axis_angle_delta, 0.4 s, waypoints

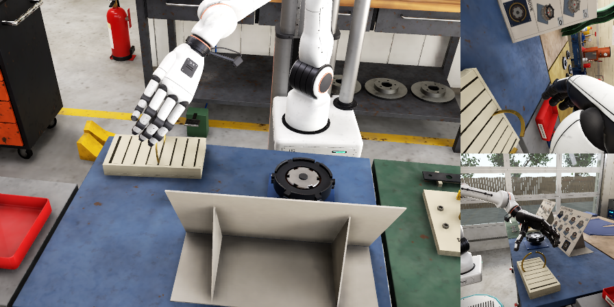R 482 -446 159, -8 -64 -77, 100 -4 -7, 136, tips 21 -32 166, 30 165 166, 6 165 169, -18 166 162, -40 161 136. Base. Camera 1537 -221 850, -79 -3 -61, -4 100 1

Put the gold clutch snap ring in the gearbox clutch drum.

position: -1.2 -0.1 -6.6; rotation: -0.17 0.95 0.27 1.4; thumb: 0.0 0.8 0.5; index: 0.0 -2.2 1.2; middle: 0.0 -2.2 0.9; ring: 0.0 -2.1 1.0; little: 0.0 -1.9 1.3
base: 0.0 0.0 0.0
